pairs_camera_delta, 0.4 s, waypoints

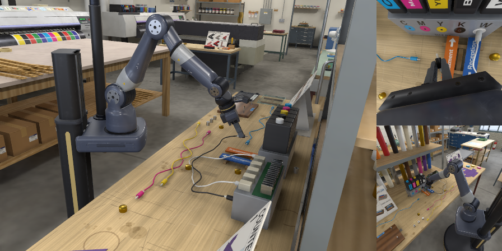R 222 34 1283, 45 84 30, -6 37 -93, 13. Base. Camera 585, 4 -93 -37

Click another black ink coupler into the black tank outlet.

position x=+15 y=+33 z=-38 rotation rx=-0.8 ry=+18.7 rz=+7.5 grip=-13 | base forward=+0 left=+0 turn_left=+0.0
